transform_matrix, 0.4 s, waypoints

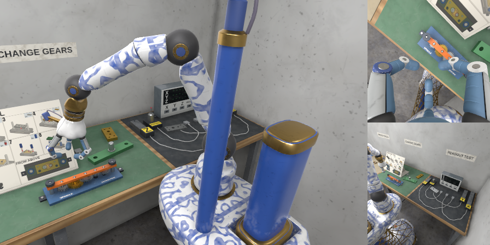R 367 399 188, 15 20 -97, 21 -96 -16, 43, tips 0 -29 133, 26 14 133, -26 15 133. Base. Camera -419 560 704, 68 -57 -45, -61 -79 7
matrix: 0.965 0.213 0.152 0.367 0.181 -0.963 0.199 0.399 0.189 -0.165 -0.968 0.188; gripper: 0.043; thumb: 0.000 -0.029 0.133; index: 0.026 0.014 0.133; middle: -0.026 0.015 0.133
base: 0.000 0.000 0.000

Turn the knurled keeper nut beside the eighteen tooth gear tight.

done
